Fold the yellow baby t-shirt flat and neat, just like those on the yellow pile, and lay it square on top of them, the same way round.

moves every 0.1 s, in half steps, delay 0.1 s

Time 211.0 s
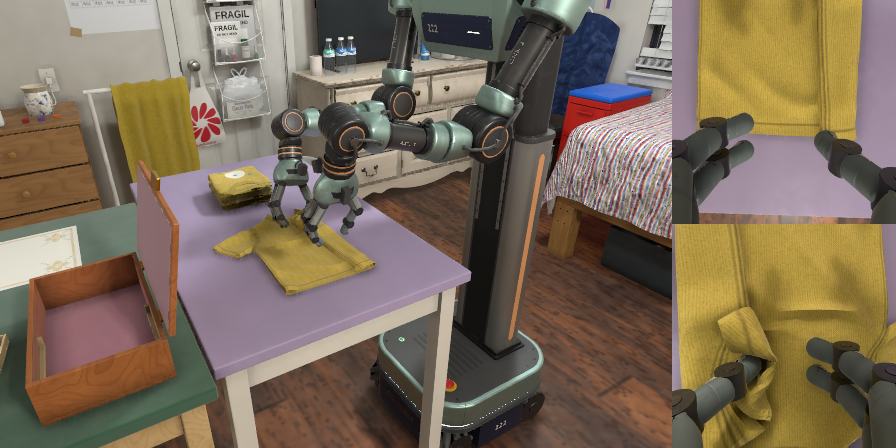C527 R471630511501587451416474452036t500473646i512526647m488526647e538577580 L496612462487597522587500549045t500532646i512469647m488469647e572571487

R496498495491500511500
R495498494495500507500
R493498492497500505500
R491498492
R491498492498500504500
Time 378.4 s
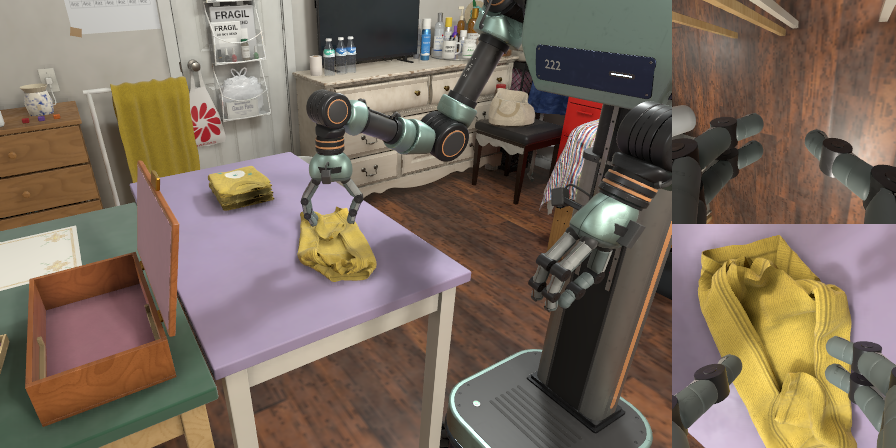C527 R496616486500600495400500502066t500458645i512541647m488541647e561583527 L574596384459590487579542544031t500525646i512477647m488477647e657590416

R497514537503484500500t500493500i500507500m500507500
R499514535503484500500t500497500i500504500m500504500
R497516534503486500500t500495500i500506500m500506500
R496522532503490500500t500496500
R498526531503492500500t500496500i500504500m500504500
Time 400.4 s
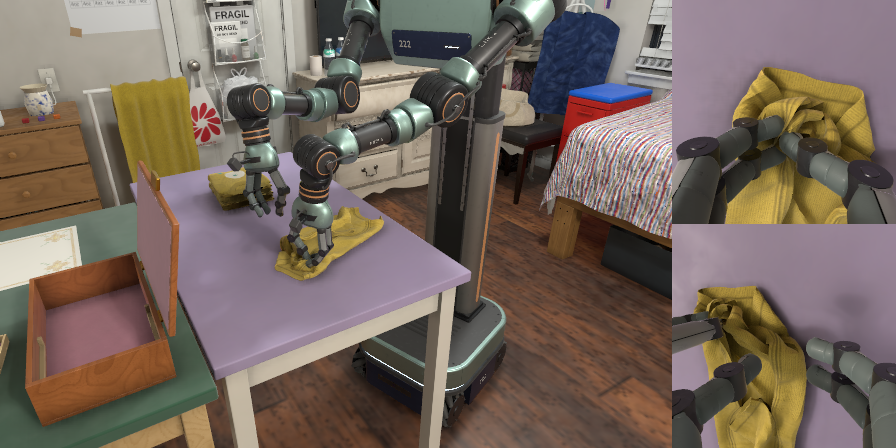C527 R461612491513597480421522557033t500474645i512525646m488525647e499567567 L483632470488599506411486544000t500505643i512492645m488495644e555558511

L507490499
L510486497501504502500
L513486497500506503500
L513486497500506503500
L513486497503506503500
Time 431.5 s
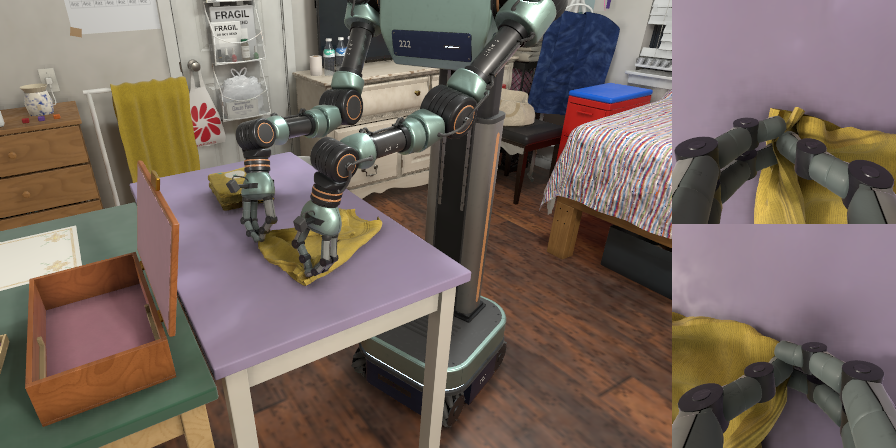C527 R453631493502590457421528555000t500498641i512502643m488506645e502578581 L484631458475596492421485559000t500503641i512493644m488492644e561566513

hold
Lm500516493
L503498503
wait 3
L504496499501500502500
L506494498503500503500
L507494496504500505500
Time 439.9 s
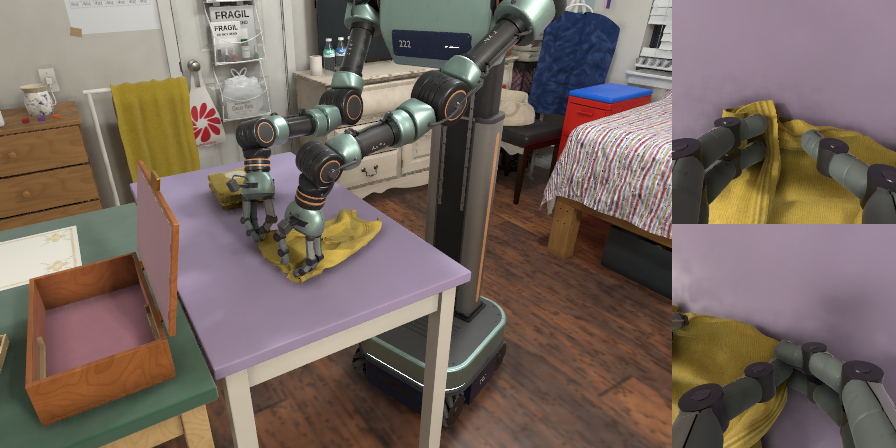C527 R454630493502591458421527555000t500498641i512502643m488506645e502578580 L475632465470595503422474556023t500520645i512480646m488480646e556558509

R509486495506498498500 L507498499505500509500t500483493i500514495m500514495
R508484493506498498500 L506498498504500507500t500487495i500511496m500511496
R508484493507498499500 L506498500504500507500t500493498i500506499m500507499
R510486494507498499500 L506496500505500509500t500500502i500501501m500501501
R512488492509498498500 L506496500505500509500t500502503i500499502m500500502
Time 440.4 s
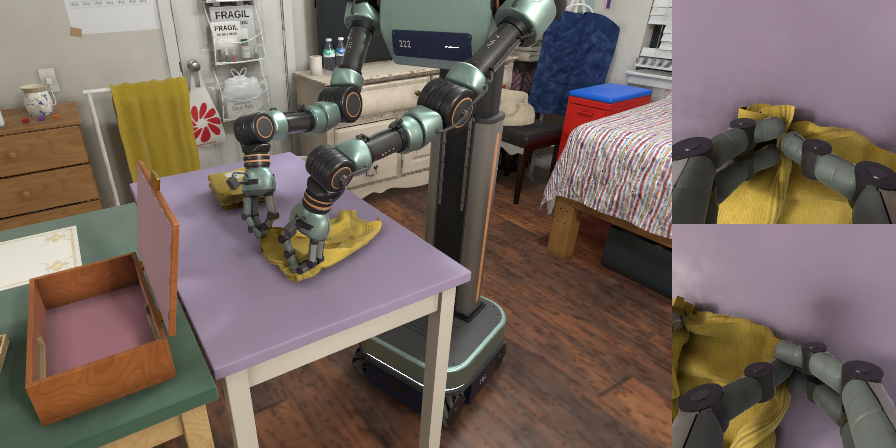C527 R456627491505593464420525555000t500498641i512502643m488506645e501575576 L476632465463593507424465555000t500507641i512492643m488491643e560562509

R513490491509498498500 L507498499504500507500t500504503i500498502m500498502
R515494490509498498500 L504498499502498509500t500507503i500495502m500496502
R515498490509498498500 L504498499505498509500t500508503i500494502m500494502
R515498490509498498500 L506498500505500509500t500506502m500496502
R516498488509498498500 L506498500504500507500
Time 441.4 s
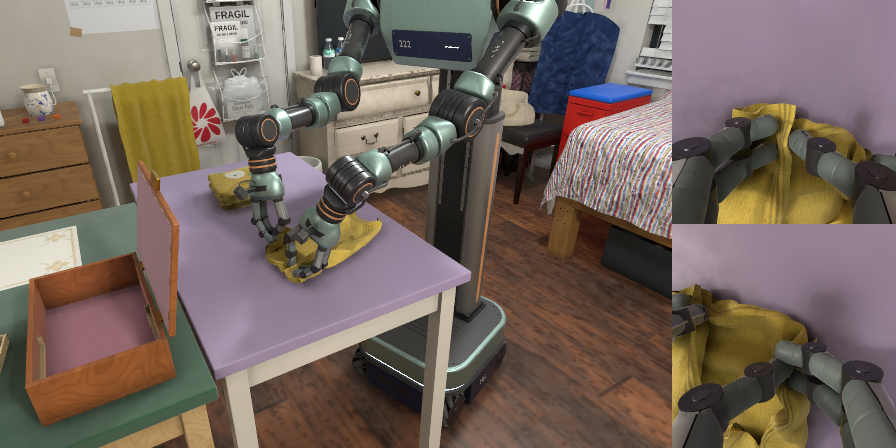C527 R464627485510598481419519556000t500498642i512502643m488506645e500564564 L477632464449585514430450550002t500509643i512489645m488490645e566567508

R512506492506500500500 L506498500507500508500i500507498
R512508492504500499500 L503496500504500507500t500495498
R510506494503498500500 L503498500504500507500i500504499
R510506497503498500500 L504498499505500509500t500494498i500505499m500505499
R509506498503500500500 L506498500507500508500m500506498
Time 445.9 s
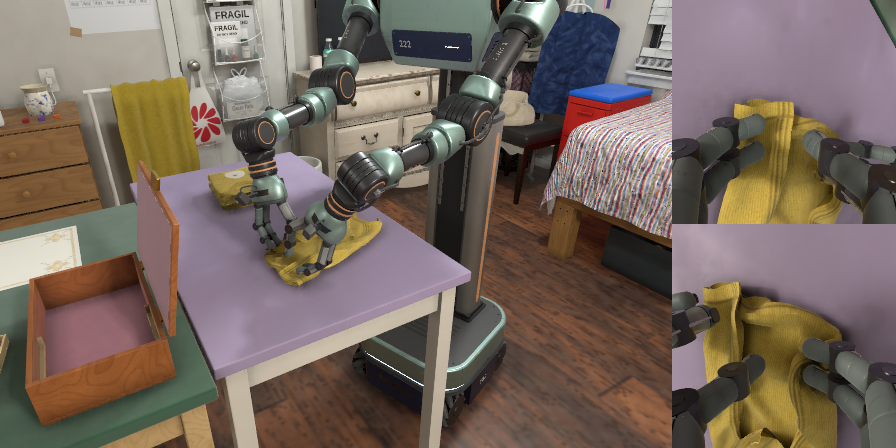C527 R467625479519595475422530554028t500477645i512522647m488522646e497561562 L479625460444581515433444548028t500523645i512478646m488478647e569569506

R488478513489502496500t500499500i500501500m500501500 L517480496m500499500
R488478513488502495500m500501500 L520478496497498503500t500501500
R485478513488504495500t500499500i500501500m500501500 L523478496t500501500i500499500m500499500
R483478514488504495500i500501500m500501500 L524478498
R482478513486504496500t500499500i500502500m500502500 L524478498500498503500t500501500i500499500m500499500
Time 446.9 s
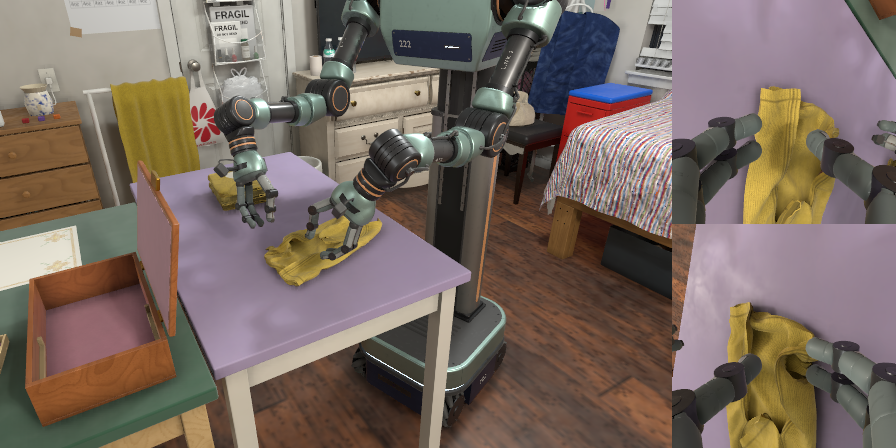C527 R456614485525584452428550549034t500474645i512525647m488525647e492570575 L492614457440579511433443548034t500526646i512475647m488475647e580577509

hold
hold
L501498502
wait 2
R503498500
hold
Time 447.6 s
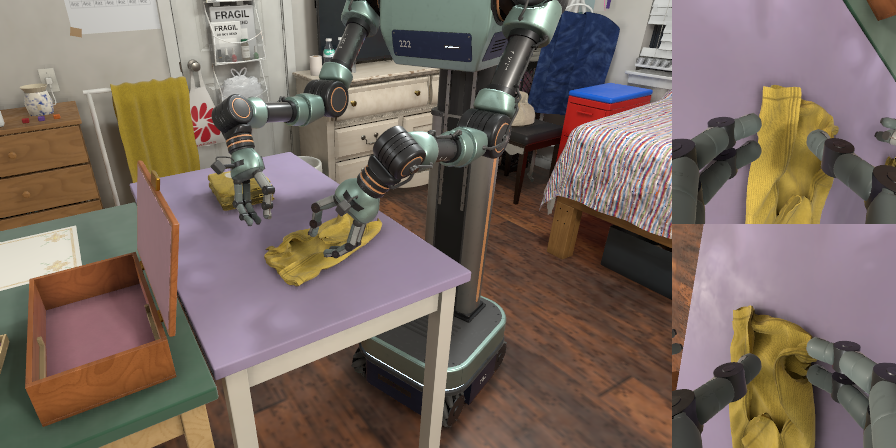C527 R456614485525583451429550549034t500474645i512525647m488525647e492571576 L492614457440579511433443548034t500526646i512475647m488475647e580577509

hold
R504500502504512499500i500499500m500499500 L497502505
R508504503510522499500t500501500 L491504508
R510506505513526500500t500504499i500497499m500497499 L488506510500502497500
R507506505513528500500t500501500i500499500m500499500 L486508512t500499500i500501500m500501500
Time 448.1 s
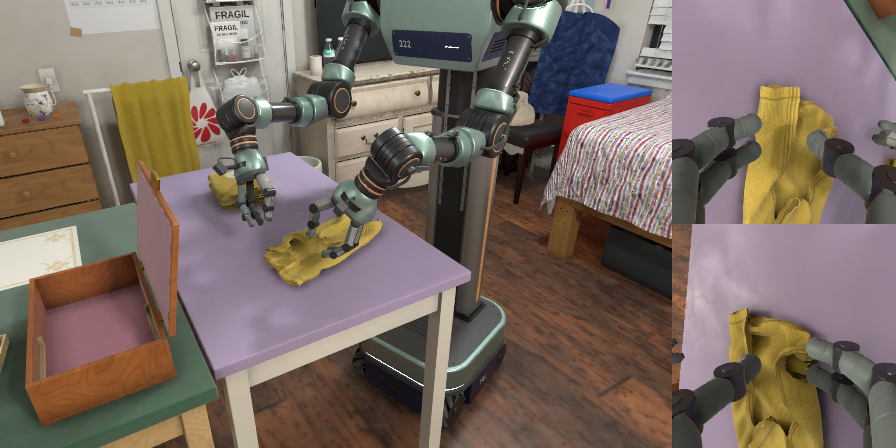C527 R457615486519586453436547561032t500475645i512524647m488524646e495572575 L490615458441580511433443548034t500526646i512475647m488475647e579577510

R505506503513528500500t500504499i500496499m500497499 L485510513500502497500
R505508503513526500500t500500501i500499500m500499500 L483510514500502497500
R508508503511526498500t500503500i500498500m500498500 L482510516500502497500
R508508503511526498500t500500501i500500501m500499501 L482512516502502496500t500499500m500501500
R507506502513528500500t500503499i500498500m500498500 L482512516500502494500i500501500
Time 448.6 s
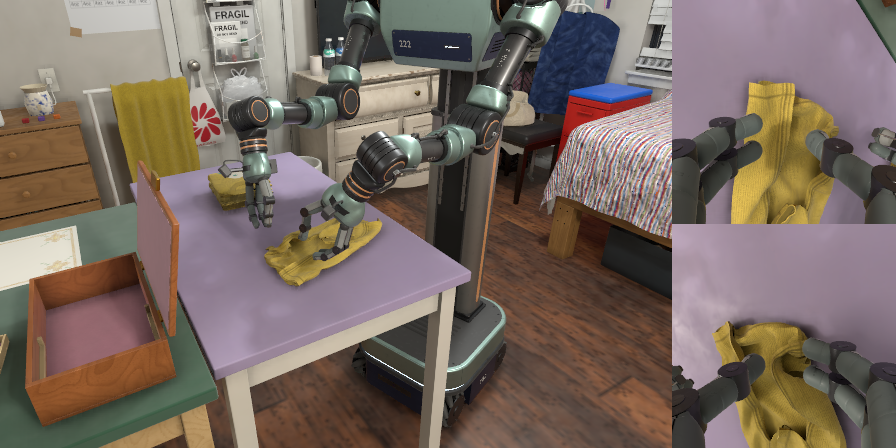C527 R458618486509591460455540580027t500478645i512522646m488522646e500573573 L485619462444581513432445549032t500525646i512476647m488476647e574575511

R505508503513528500500t500501500i500501500m500501500 L483512514
R504508502513526500500t500499500i500499500m500499500 L483512514502502496500t500496499i500503499m500503499
R506508500513526500500t500499500 L485514513502502496500t500499500i500501500m500501500
R504508502511526498500 L488514510500502494500t500496499i500503499m500503499
R504510502511526498500m500501500 L489512509500502494500t500500501i500501500m500501500
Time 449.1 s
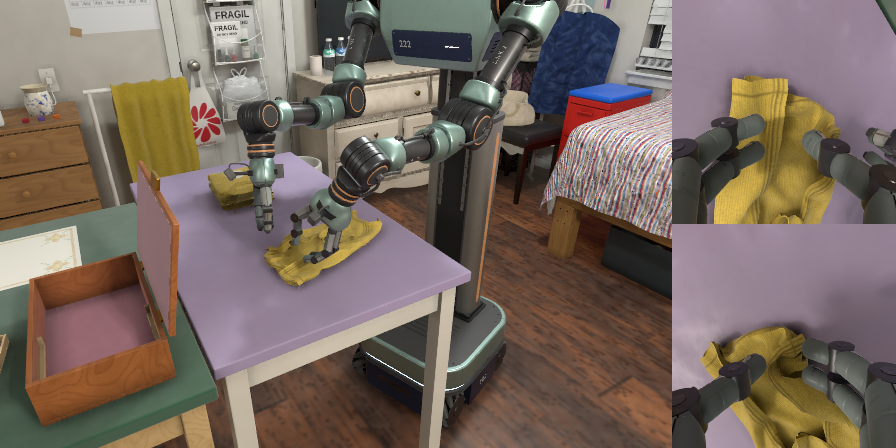C527 R459621487501595470478530593026t500478645i512521647m488521646e504571570 L481623465448584515431448550028t500522645i512478646m488478646e569572511

R504510502513526500500t500504499i500497499m500498499 L489510509502502496500t500497500i500502500m500502500
R504510502513526500500t500502500i500498500m500498500 L494512508502502496500t500501501i500500501m500500501
R504508499513526500500t500505499i500496499m500495499 L498512504500502497500t500501500
R504510499510526499500t500511496i500491497m500491497 L500512503500502497500m500499500
R503510500507518499500t500501500i500499500m500499500 L501510502
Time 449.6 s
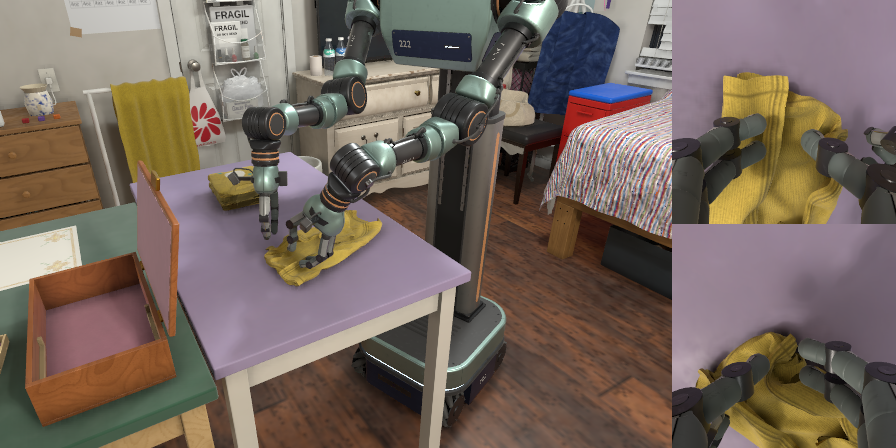C527 R460624486496598481502519598017t500483644i512517646m488517645e504567565 L479627466451586517430450551027t500522646i512479647m488479647e567569509

R501510502505512496500t500496501i500502501m500502501 L500508500
R501512502503508495500t500493503i500505502m500505502 L501508502
R500512500505508496500 L501508502
R502512499505508496500 L503508503
R503512500503506495500 L503506500
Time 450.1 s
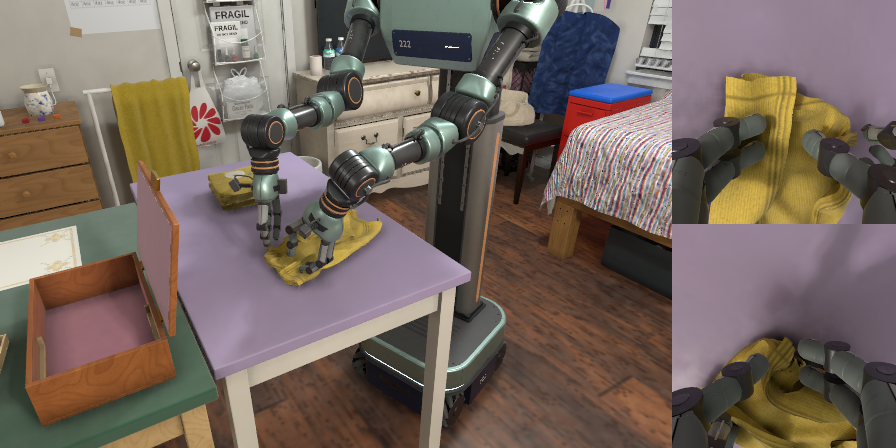C527 R460628486499599486512514598022t500479646i512519646m488519646e501563563 L479630466451586517430450551027t500523646i512478647m488478646e566568509

R503512503502504496500 L503506503
R501510502502504499500 L501504502
R503508500500502500500 L503502503
R503508500 L501500502
R503510503 L501500502
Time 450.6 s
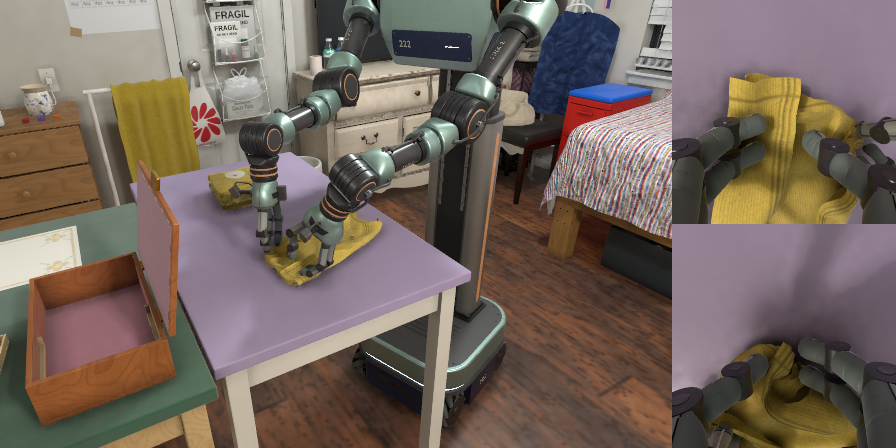C527 R460632486500599488515512598023t500479646i512519647m488519646e499561562 L479631466451586517430450551027t500523646i512479647m488479646e566568508

R501508504
hold
R501500502
R501498502t500501500 Lm500499501
R501496502t500506498i500496499m500497499
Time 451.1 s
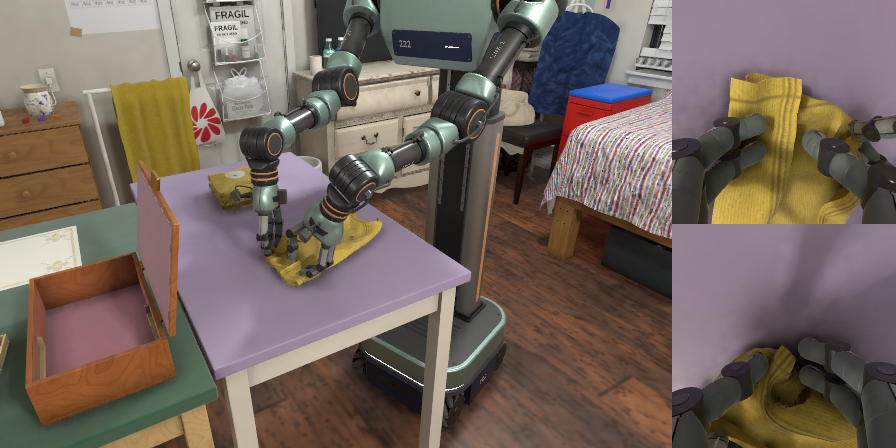C527 R460633486500599487515512598022t500480646i512519647m488519646e499561562 L479632466451586517430450551027t500523646i512479647m488479646e566568508

R501496502t500511496i500492498m500493498
Rt500513495i500490497m500490497
Rt500508497i500493498m500493498
Rt500504499i500496499m500495499
R503498500t500500501i500499500m500499500
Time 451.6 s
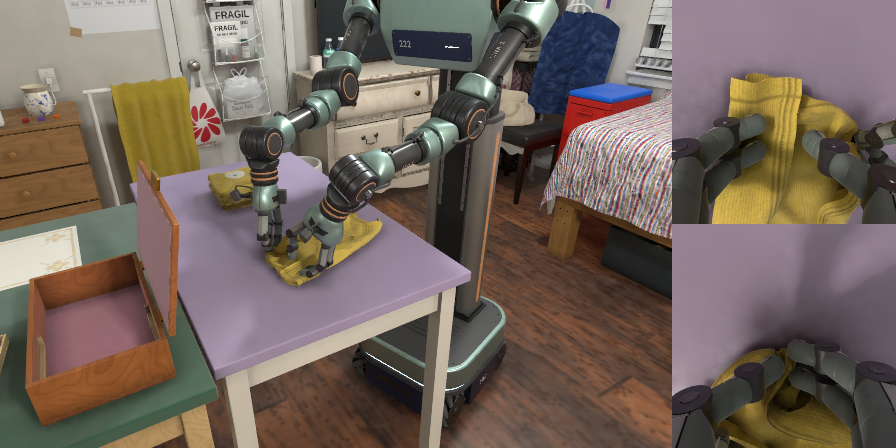C527 R460633486500599487515512598001t500492641i512510644m488510644e499561562 L479631466451586517430450551027t500523646i512479647m488479647e566568508

Rt500500501i500499500m500499500
R500496500t500501500i500499500m500499500
R500496500t500503500i500497500m500497500
Rt500507498i500494499m500494499
R501498502 Lm500498500
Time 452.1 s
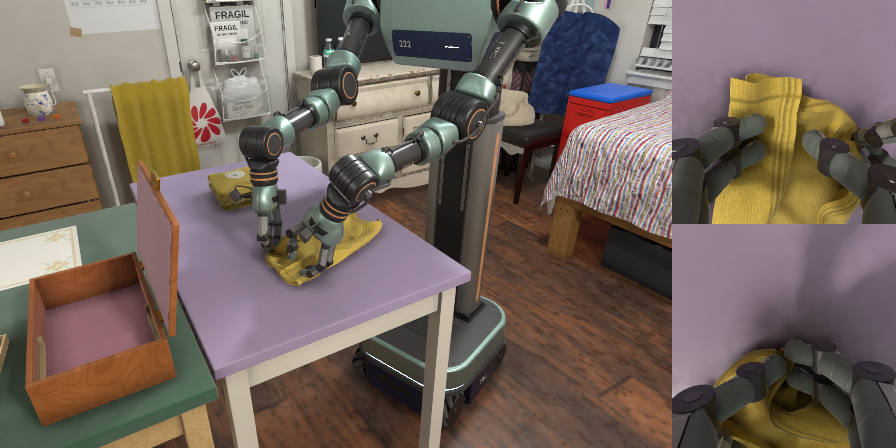C527 R460633485500599487515512598000t500494642i512507644m488508644e498560561 L479632466451586517430450551027t500523646i512479647m488479647e566568508

R501496502t500506498i500495499m500494499
R501496502t500505499m500495499
Rt500506498i500495499
R503498500t500507497i500494498m500493498
Rt500510495i500492497m500491496
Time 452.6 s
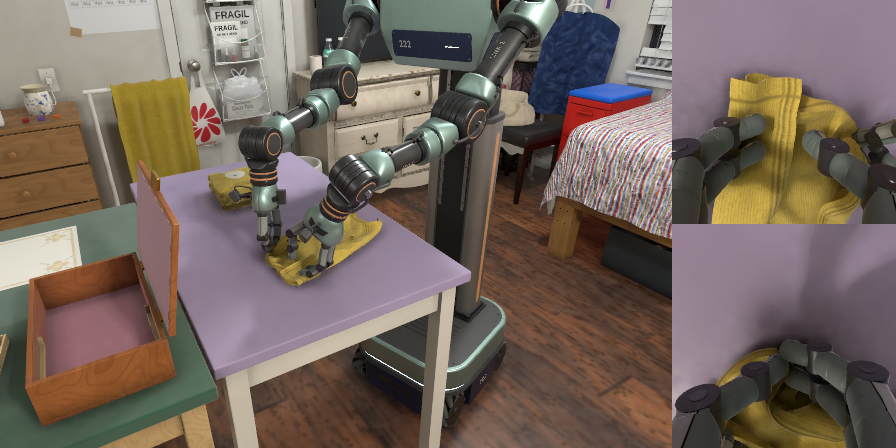C527 R460633485500599487515512598000t500495643i512505645m488507645e498560561 L479632466451586517430450551027t500523646i512479647m488479646e566568508

R503496500t500517490i500486493m500484493
R500496500t500520488i500485492m500483491
Rm500482491
Lm500498501
Rt500518489i500490495
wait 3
R501494502498496501500
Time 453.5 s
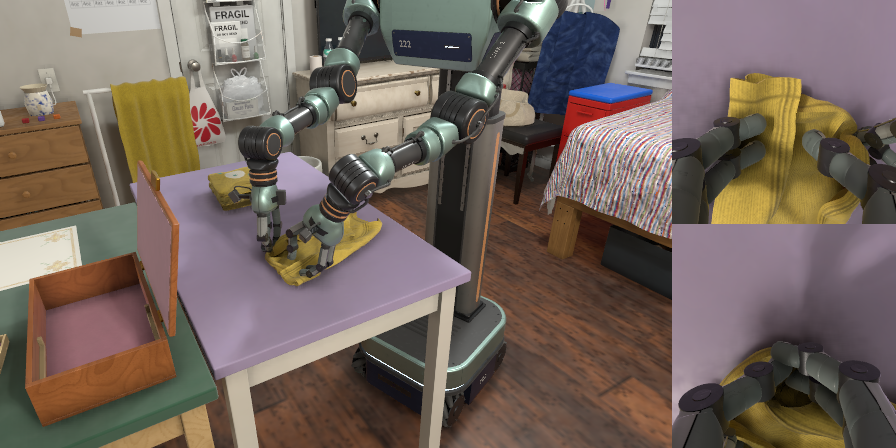C527 R459633484500599487515512598000t500497642i512499642m488507645e498559560 L479631466451586517430450551027t500523646i512479647m488478647e566568508

R500490500498492504500
R500488500500490506500
R500488500500488506500
R497486500498488504500
R496486498497486505500
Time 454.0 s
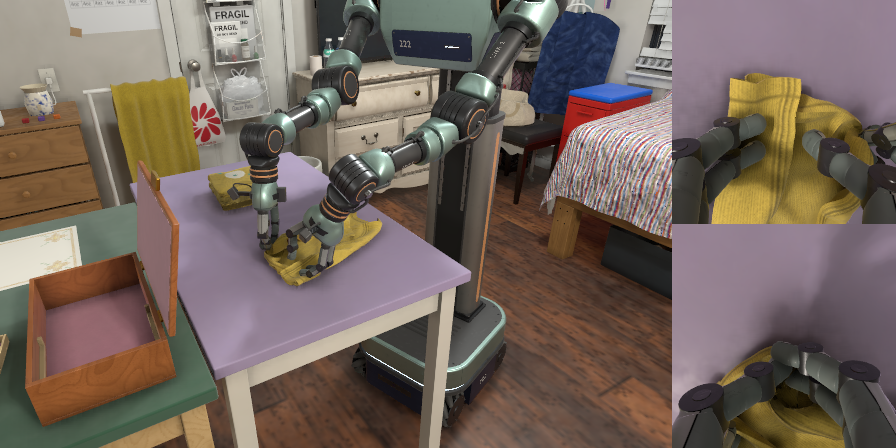C527 R459630484497599486505514599000t500497642i512499642m488507645e499560561 L479631466451586517430450551027t500523646i512479647m488478647e566568508

R496488498497484508500
R496488498497484508500
R493490498497482508500t500518489
R493492498497480508500
R493494498495478510500
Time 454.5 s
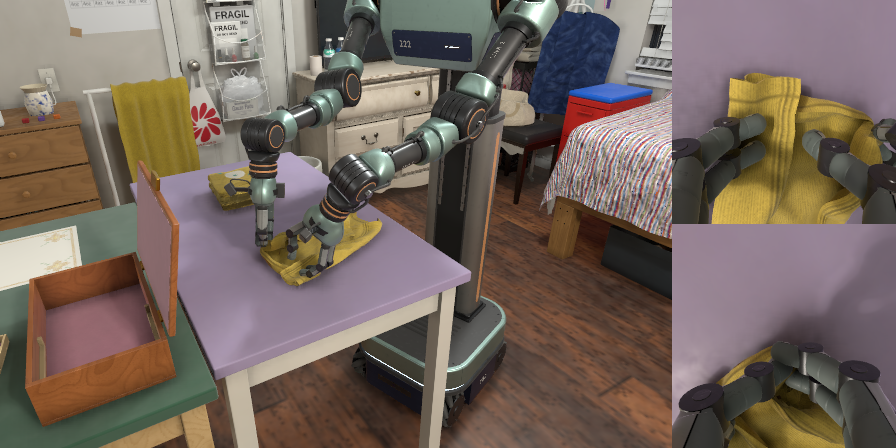C527 R457628482493598482487517598000t500498642i512499642m488507645e501562562 L479631466451586517430450551027t500523646i512479647m488478647e566568508

R492494499494476511500m500481491
R490494501494474511500
R490496501494474511500t500518489
R492496499494474511500
R492498499492474509500 Lm500498500
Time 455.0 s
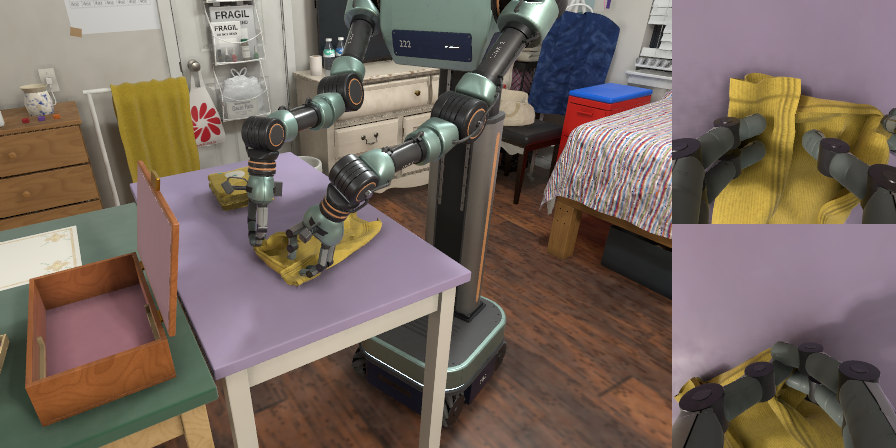C527 R454627481488596474462520590000t500498642i512499642m488507645e502566565 L479631466451586517430450551027t500523646i512479647m488478647e566568508

R489498499492476509500i500489494
R489498499492476509500
R492498499489476509500
R492500499488478508500
R492502499490478506500 L503498503
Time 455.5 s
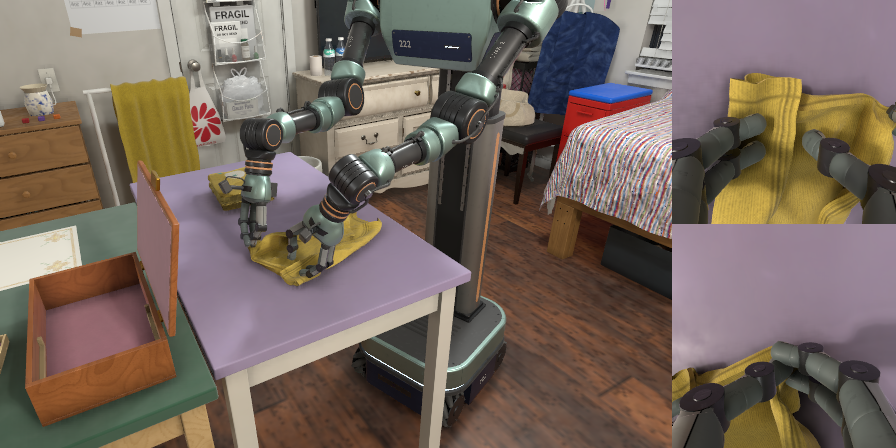C527 R451627480487592463441523577000t500498642i512499642m488507646e502570569 L479632466451586517430450551027t500523646i512479647m488478646e566568508

R492502499490480506500
R493502498490482506500
R494502500491482505500
R494502500494484505500t500518489 Lm500499501
R494502500494486505500
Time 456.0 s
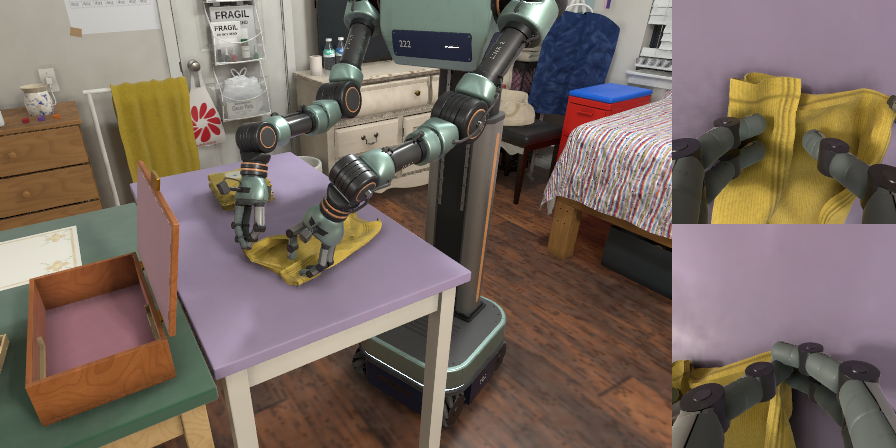C527 R448628479490588454427525564000t500498642i512499642m488507646e500571572 L479632466451586517430450551027t500523646i512479647m488478646e566568508

R496502501493488504500
R497502503494490502500
R498500501
R500498500498498501500
hold
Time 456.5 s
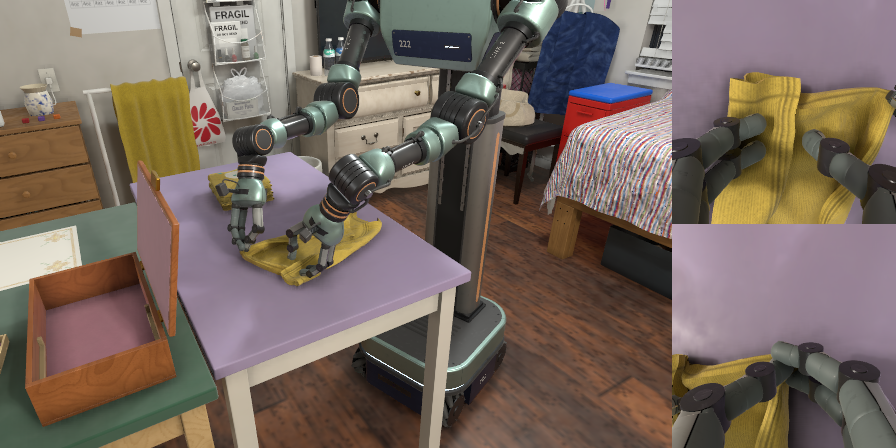C527 R447629479492586449422526557000t500498642i512499643m488507646e499572573 L479632466451586517430450551027t500523646i512479647m488479647e566568508

hold
Lm500498500
hold
R504494499502500499500
R507490496
R510488494502500499500
R512488495503498497500
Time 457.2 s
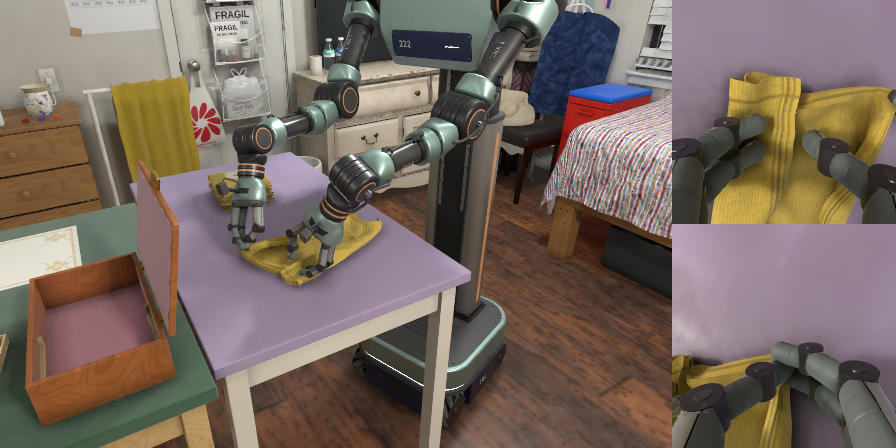C527 R448628478492586450423526558000t500498642i512499643m488507646e499571572 L479632466451586517430450551027t500523646i512479647m488478646e566568508

R512488492503498497500
R511490491504500499500
R512492492506498498500
R513494494509496498500
R513496491510496499500
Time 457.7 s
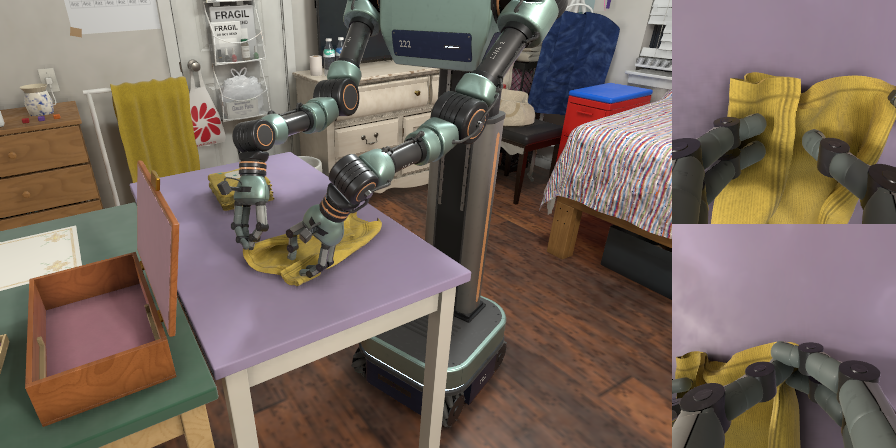C527 R451626476495589455422525557000t500498642i512499643m488507646e499568569 L479632466451586517430450551027t500523646i512479647m488478646e566568508

R513498491511498498500
R513500491511498498500
R513500494513496500500
R513502494513496500500
R513502494510496499500
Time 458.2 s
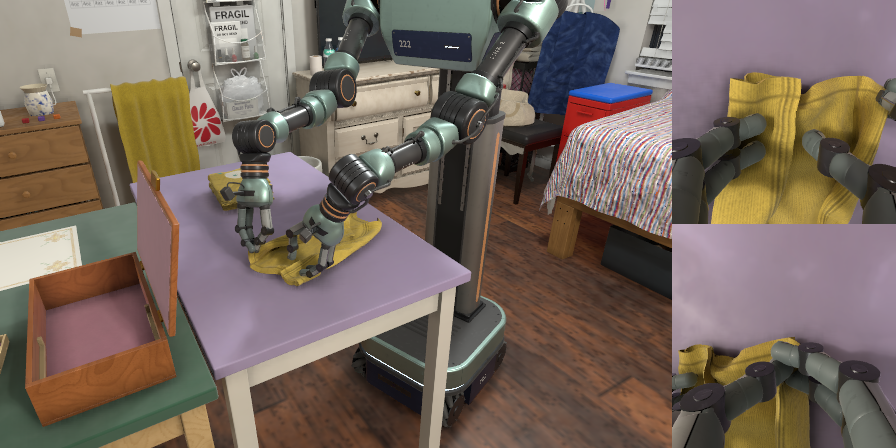C527 R455627473497594465421519558000t500498642i512499643m488507646e497560562 L479632466451586517430450551027t500523646i512479647m488478646e566568508

R512504495507498499500
R510506497504500499500
R509508498
R509510498502498499500
R507510499502498499500
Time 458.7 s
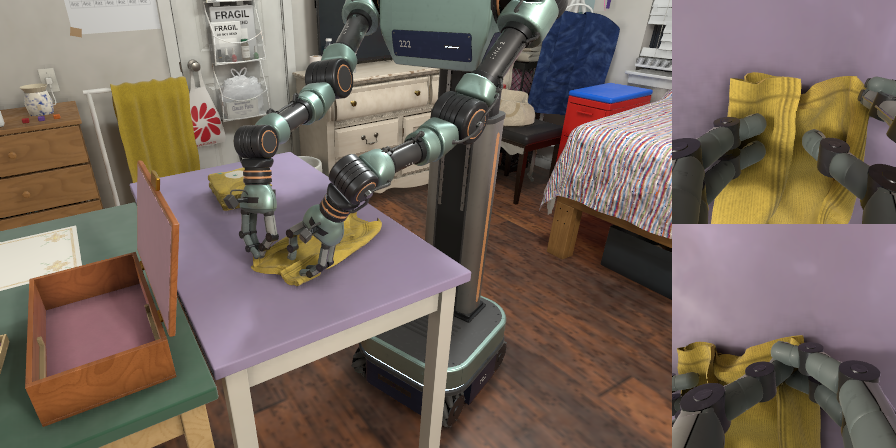C527 R457630472499595469420518557000t500498642i512499643m488507646e494554558 L479632466451586517430450551027t500523646i512479647m488478646e566568508

R506506500502500499500
R507502502500500497500t500512493i500494497m500486493
R505496503497500497500t500499500i500505502m500497499 Lm500498501
R507496505496500495500t500490503i500512504m500504501
R507496505496500495500t500488504i500512504m500505501
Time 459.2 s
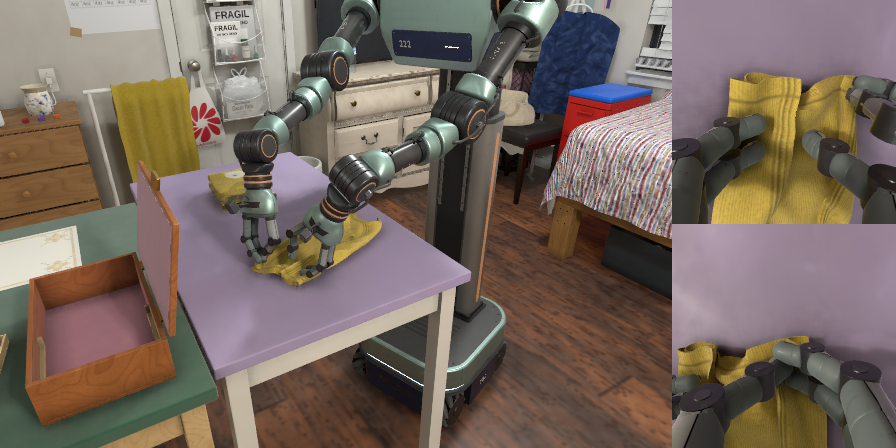C527 R458631471502595469420520557000t500496642i512502644m488508646e493551557 L479632466451586517430450551027t500523646i512479647m488478647e566568508

R505494503496500495500t500485504i500512503m500508501
R505496503496500495500t500492502m500505500
R505496503498500494500t500495500i500506500m500505500
R507496505499500496500
R507494502497500497500t500497499i500505500m500504500
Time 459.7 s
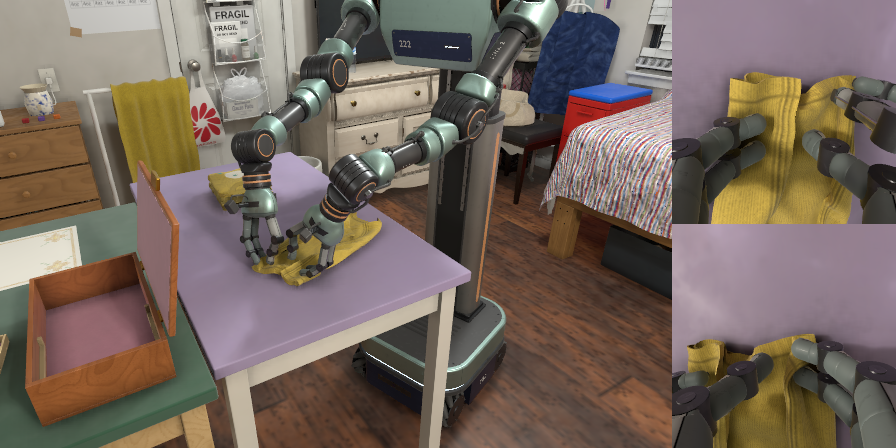C527 R459631471506594466421525556016t500483646i512515647m488515647e492552557 L479632466451586517430450551027t500523646i512479647m488478647e566568508

R508496503496500495500
R507496505t500498500i500502500
R508496506
R510496505
R508496503
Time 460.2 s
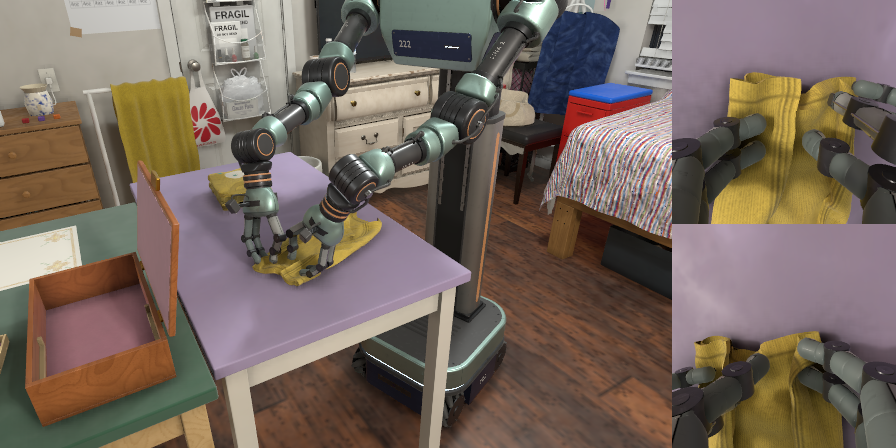C527 R461631471508593465422528556021t500480645i512518647m488518647e494555559 L479632466451586517430450551027t500523646i512479647m488478647e566568508

R508498503
R507498502
hold
R504498502
R504500502
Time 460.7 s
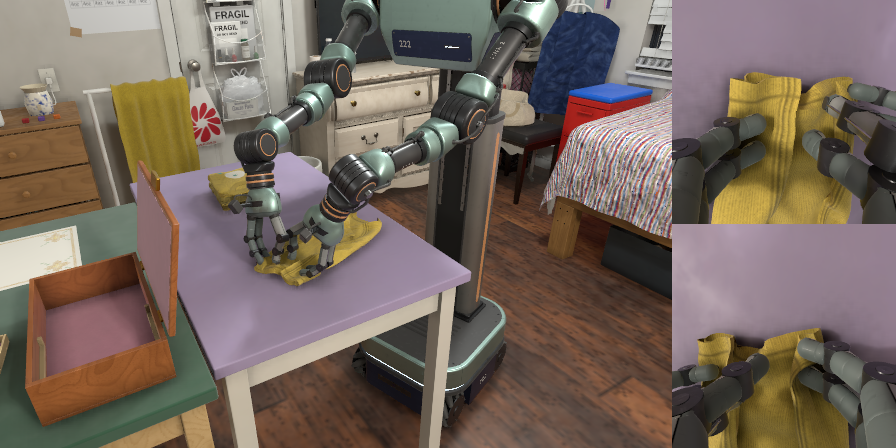C527 R462631470508593465422528556021t500480645i512518647m488518647e494555559 L479632466451586517430450551027t500523646i512479647m488478647e566568508

R504500502
R503500503
hold
hold
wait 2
R502496506
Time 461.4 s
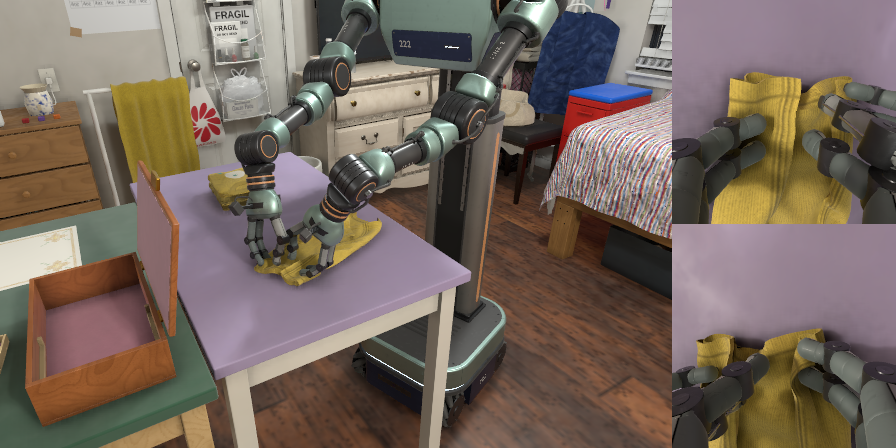C527 R462632470508593465422528556021t500480645i512518647m488518647e494554558 L479632466451586517430450551027t500523646i512479647m488478647e566568508

hold
R502496506
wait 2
Lm500498500
hold
R501494504 L501496502
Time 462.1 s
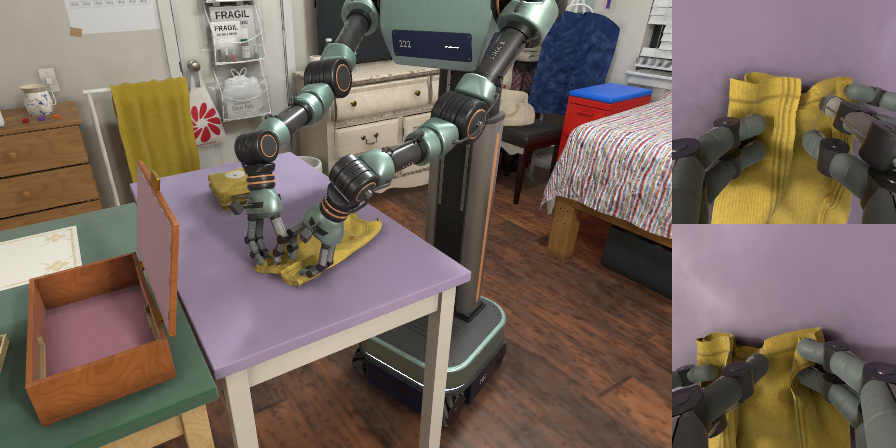C527 R462631470508593465422528556021t500480645i512518647m488518647e494555559 L479632466451586517430450551027t500523646i512479647m488479646e566568508

L501492502
R501492504 L501490502
R501490504 L504490502m500499500
R500490506 L504488502m500501500
R498488507 L504486502
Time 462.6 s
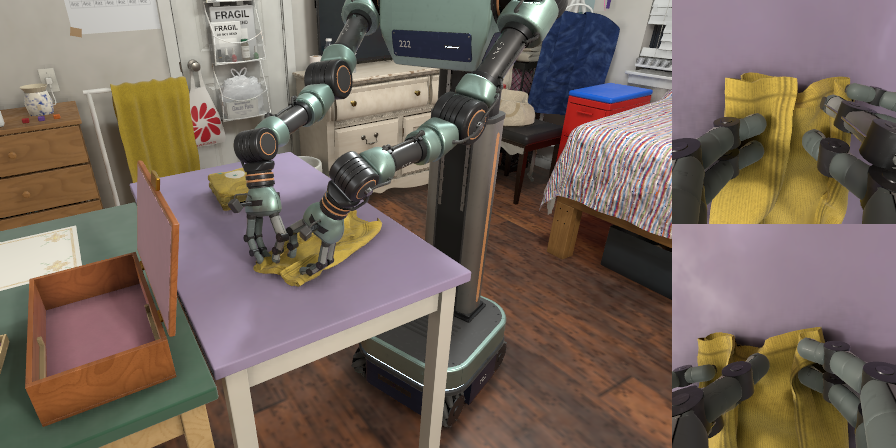C527 R461630471508593465422528556021t500480645i512518647m488518647e495556559 L479630466451586517430450551028t500523646i512479647m488477647e567568509

R497488508 L503484500
R497488508t500499500i500501500m500501500 L504486499499500498500
R498486510 L506486498495500497500
R495484510t500498500i500502500m500502500 L506484498493498495500t500501500i500499500
R494484511 L506484495491498492500
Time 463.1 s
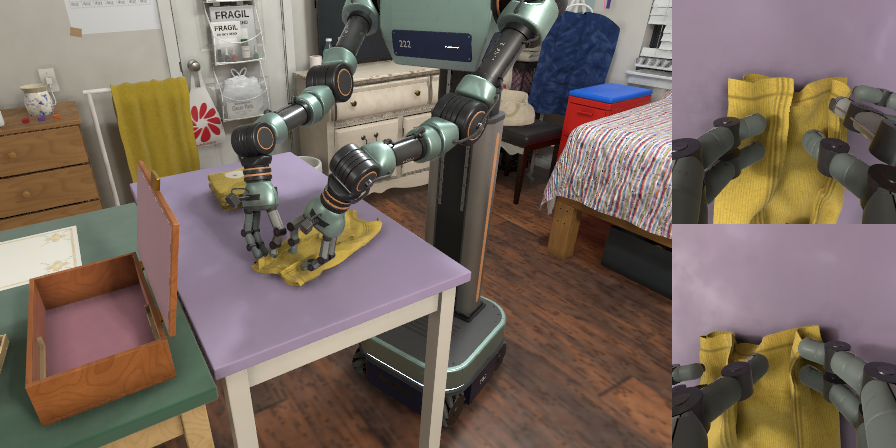C527 R460627472508593465422528556023t500479645i512519647m488519647e495558561 L480626465453587514428453552027t500523646i512479647m488478646e567569510

R493484514t500498500i500503500m500503500 L509484492489498491500m500499500
R492484515i500502500m500502500 L511484488489498491500
R490484516t500498500i500502500m500502500 L512486487491498492500t500501500i500499500
R490484516 L513484484491500492500m500499500
R490484516t500498500i500502500m500502500 L514486485491500492500
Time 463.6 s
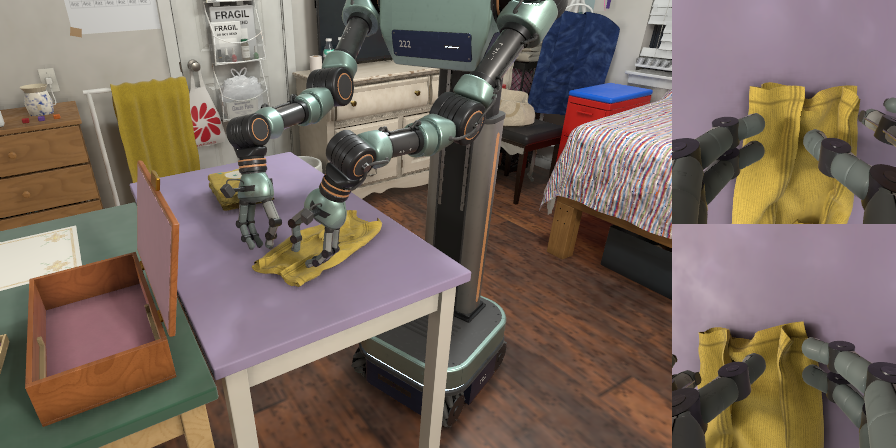C527 R457623476508593465422528556028t500477646i512522647m488522647e495562564 L483623461461592505424464554030t500524646i512477647m488477647e566569511

R490484516 L513488484491498492500
R492488515 L513490484492498494500t500501500i500499500m500499500
R493490514 L511490488493500495500
R495490512 L511492491495500497500
L506494495
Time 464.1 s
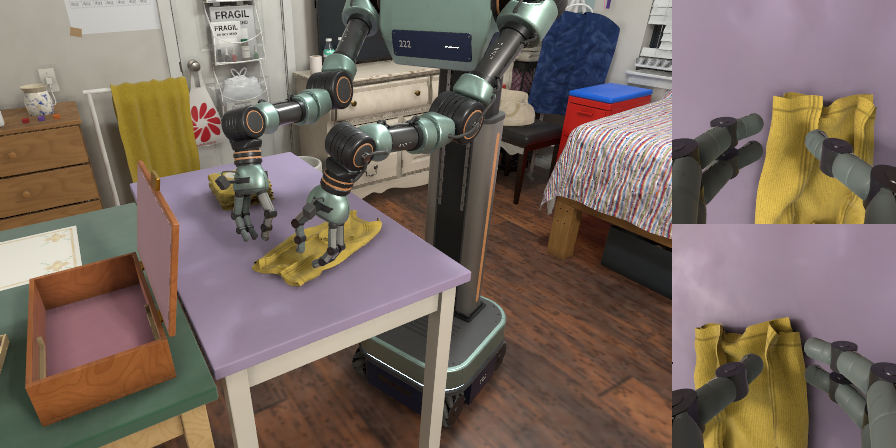C527 R454621479508593465422528556031t500475646i512523647m488523647e495564566 L486621457465594499422472556032t500525646i512476647m488476647e565569511

L504498499499500498500
hold
hold
R501496502
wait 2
R500496500
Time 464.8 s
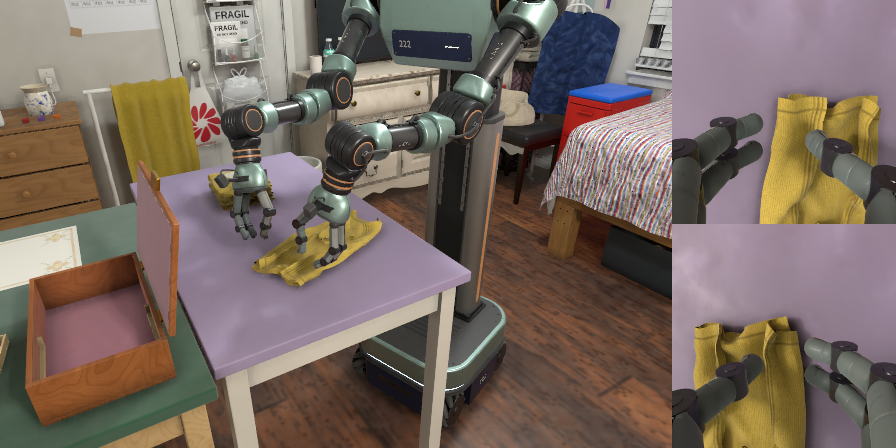C527 R454620479508593465422528556031t500475646i512523647m488523647e495564566 L486621456466594498422473556032t500525646i512476647m488476647e565568511

hold
R501498502
hold
hold
R501502502 L501502502
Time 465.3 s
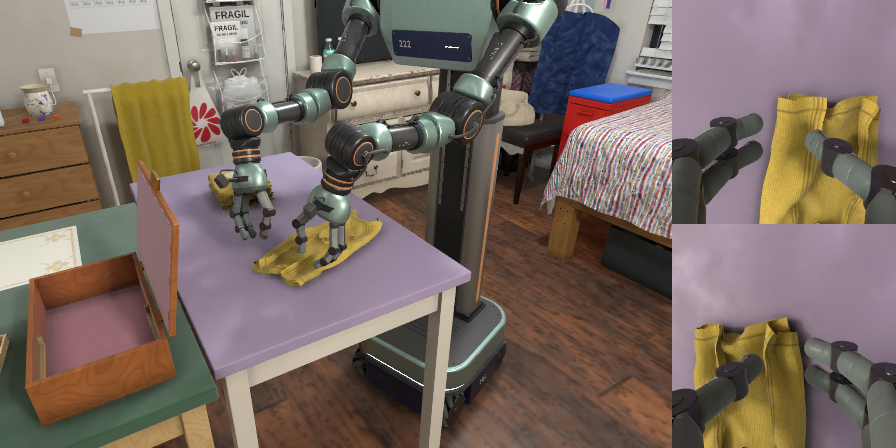C527 R454620479508593465422528556031t500475646i512523647m488523647e495563566 L486621456466594498422473556032t500525646i512476647m488476647e565568511

R501514502e497514497 L501514502e499514496
R501528502e499532498 L501528502e499530496
R503536503e499538498 L501534502e499536496
R501524502e497526497 L500524500e499526496
R501510502 L501510502
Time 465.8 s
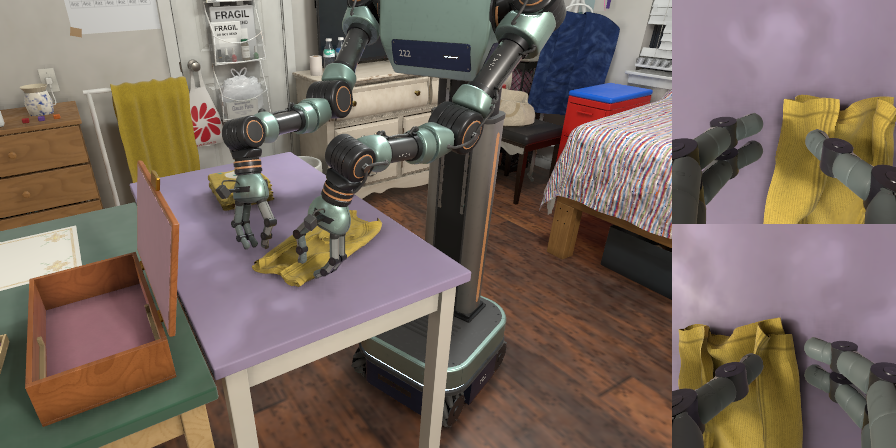C527 R454628479508593465422528556031t500475646i512523647m488523647e495571566 L486628456466594498422473556032t500525646i512476647m488476647e565576511

hold
hold
hold
hold
R501500502503500503500 L500500503499500496500
